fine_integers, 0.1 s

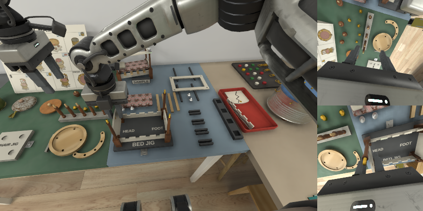R 392 106 102, 0 0 -100, -1 -100 0, 22. L 451 266 208, 0 0 -100, -100 1 0, 59. Base. Head -6 49. Camera 118 -9 443, 66 -7 -75, -11 -99 0
39188,10644,10175,31415,-155,-7,2169,45096,26585,20760,22125,-22302,-23,5875,0,0,0,-1117,8505

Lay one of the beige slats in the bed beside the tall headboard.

39184,10595,11237,31419,-156,-4,2169,45100,26582,20745,22123,-22303,-23,5875,-1,6,2,-1121,8504
